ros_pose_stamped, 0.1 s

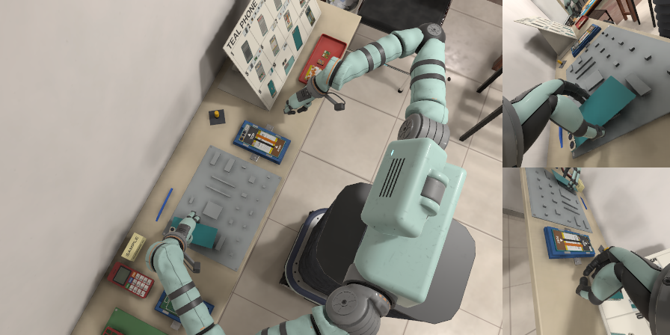R 414 -250 66, 0 1 -100, 80 61 0, 0, tips 14 31 90, 15 48 92, 5 37 62. L 543 208 27, 0 -1 -100, -16 99 -1, 56, tips 13 -4 105, 20 -73 105, 5 -73 105. Base. Camera 307 298 1257, 13 -26 -96, -91 -42 0
right_pose: {position: {x: 0.4141, y: -0.2502, z: 0.0663}, orientation: {x: -0.444, y: -0.896, z: -0.002, w: 0.001}}
right_gripper: {position: 0.0000}
right_thumb: {thumb_x: 0.0144, thumb_y: 0.0310, thumb_z: 0.0904}
right_index: {index_x: 0.0154, index_y: 0.0478, index_z: 0.0915}
right_middle: {middle_x: 0.0054, middle_y: 0.0370, middle_z: 0.0620}
left_pose: {position: {x: 0.5427, y: 0.2077, z: 0.0274}, orientation: {x: 0.082, y: -0.997, z: 0.006, w: 0.001}}
left_gripper: {position: 0.0560}
left_thumb: {thumb_x: 0.0126, thumb_y: -0.0040, thumb_z: 0.1046}
left_index: {index_x: 0.0203, index_y: -0.0726, index_z: 0.1055}
left_middle: {middle_x: 0.0052, middle_y: -0.0727, middle_z: 0.1054}
base: {forward: 0.0000, left: 0.0000, turn_left: 0.000}

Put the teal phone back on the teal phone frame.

right_pose: {position: {x: 0.4140, y: -0.2503, z: 0.0662}, orientation: {x: -0.444, y: -0.896, z: -0.002, w: 0.001}}
right_thumb: {thumb_x: 0.0145, thumb_y: 0.0308, thumb_z: 0.0909}
right_index: {index_x: 0.0156, index_y: 0.0475, index_z: 0.0916}
right_middle: {middle_x: 0.0054, middle_y: 0.0370, middle_z: 0.0619}
left_pose: {position: {x: 0.5428, y: 0.2081, z: 0.0385}, orientation: {x: 0.082, y: -0.997, z: 0.006, w: 0.001}}
left_gripper: {position: 0.0410}
left_thumb: {thumb_x: 0.0127, thumb_y: -0.0124, thumb_z: 0.1045}
left_index: {index_x: 0.0201, index_y: -0.0683, index_z: 0.1055}
left_middle: {middle_x: 0.0052, middle_y: -0.0685, middle_z: 0.1050}
